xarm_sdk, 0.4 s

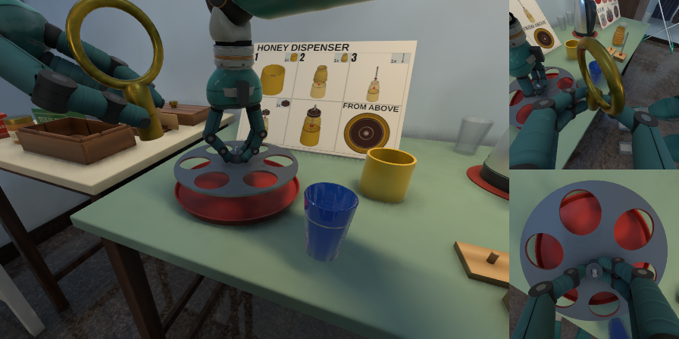R 588 13 74, 8 1 -100, 34 -94 2, 13, tips 0 -18 145, 12 13 146, -12 13 146. L 408 93 194, 9 -82 -56, -99 -11 0, 14, tips 0 16 145, 12 -15 146, -12 -16 146. Base. Head -2 27. Camera 195 -4 240, 89 -4 -45, -4 -100 0
right.set_servo_cartesian([588.2, 13.5, 73.9, 179.1, -4.7, 20.1])
right.set_gripper_position(91)
right.move_thumb(0.0, -17.6, 144.8)
right.move_index(11.5, 13.3, 146.2)
right.move_middle(-11.5, 12.5, 145.7)
left.set_servo_cartesian([408.1, 93.5, 193.6, 179.6, -55.8, -83.5])
left.set_gripper_position(96)
left.move_thumb(0.0, 16.1, 144.7)
left.move_index(11.5, -15.0, 145.9)
left.move_middle(-11.5, -15.5, 146.2)
base.move(0.0, 0.0, 0.0)
head.move(-2.3, 27.0)

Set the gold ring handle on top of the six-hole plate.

right.set_servo_cartesian([588.2, 14.5, 66.9, 179.1, -4.8, 20.1])
right.set_gripper_position(125)
right.move_thumb(0.0, -20.6, 145.1)
right.move_index(11.5, 16.9, 146.5)
right.move_middle(-11.5, 15.9, 146.1)
left.set_servo_cartesian([407.9, 93.6, 194.2, 179.6, -55.8, -83.6])
left.set_gripper_position(3)
left.move_thumb(0.0, -2.2, 136.7)
left.move_index(11.5, -2.2, 140.9)
left.move_middle(-11.5, 0.2, 139.5)
